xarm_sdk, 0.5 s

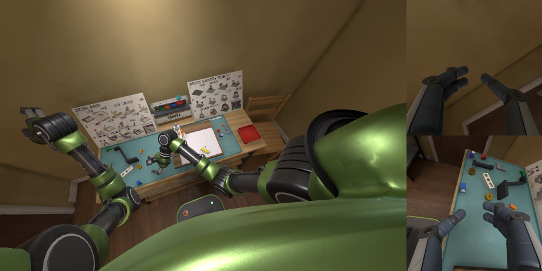R 410 181 126, 9 70 -71, 94 17 29, 31, tips 0 -24 146, 12 24 147, -12 23 147. L 614 499 477, 81 59 -5, -43 53 -73, 22, tips 0 21 146, 12 -19 147, -12 -18 146. Base. Camera 97 -20 891, 47 -17 -87, -33 -94 0
right.set_servo_cartesian([409.9, 181.0, 125.7, 157.9, -40.3, 114.9])
right.set_gripper_position(207)
right.move_thumb(0.0, -24.4, 145.5)
right.move_index(11.5, 23.5, 146.6)
right.move_middle(-11.5, 23.1, 146.7)
left.set_servo_cartesian([614.1, 498.7, 477.4, -94.0, 43.0, -56.5])
left.set_gripper_position(149)
left.move_thumb(0.0, 20.6, 146.0)
left.move_index(11.5, -19.1, 147.0)
left.move_middle(-11.5, -18.1, 146.1)
base.move(0.0, 0.0, 0.0)

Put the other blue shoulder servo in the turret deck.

right.set_servo_cartesian([384.6, 273.3, 69.5, 179.9, -37.3, 98.1])
right.move_thumb(0.0, -24.5, 145.5)
right.move_index(11.5, 23.1, 146.5)
right.move_middle(-11.5, 23.2, 146.7)
left.set_servo_cartesian([612.8, 522.9, 493.1, -91.9, 43.0, -53.4])
left.set_gripper_position(148)
left.move_thumb(0.0, 20.0, 146.1)
left.move_index(11.5, -19.0, 147.0)
left.move_middle(-11.5, -18.4, 146.2)
